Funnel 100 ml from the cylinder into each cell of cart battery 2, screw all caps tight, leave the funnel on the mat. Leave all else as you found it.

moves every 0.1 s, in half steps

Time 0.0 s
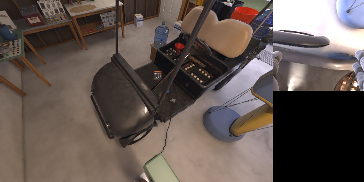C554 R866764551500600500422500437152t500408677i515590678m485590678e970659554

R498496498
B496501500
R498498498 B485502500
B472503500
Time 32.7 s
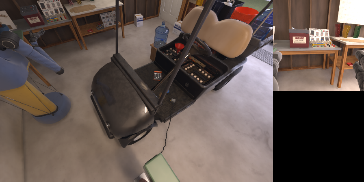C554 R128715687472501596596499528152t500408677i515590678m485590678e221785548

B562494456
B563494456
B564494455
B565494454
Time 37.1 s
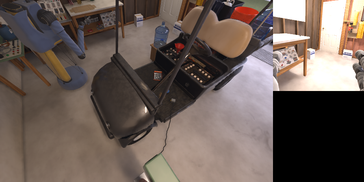C554 R314715797551501586586499449152t500408677i515590678m485590678e277785634

B553499474
B555499473
B557498472
B560498470
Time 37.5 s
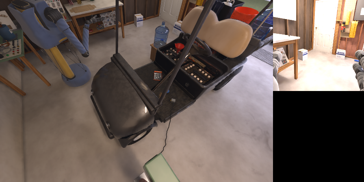C554 R340715805559501581581499441152t500408677i515590678m485590678e289785645

B562499469
B563498469
B564498469
B564498468
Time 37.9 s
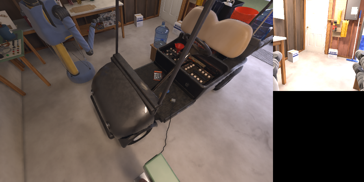C554 R371715811566501575575499434152t500408677i515590678m485590678e303785657

B564498468
B565498468
B564498468
B563499469
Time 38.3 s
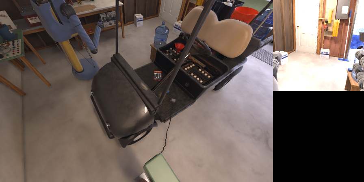C554 R402715814573501568568499427152t500408677i515590678m485590678e320785667

B562499470
B561498470
B559498471
B556499472
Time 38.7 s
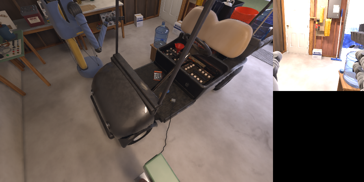C554 R431715814579501561561499421152t500408677i515590678m485590678e336785676

B553499474
B550499475
B547499477
B544499479
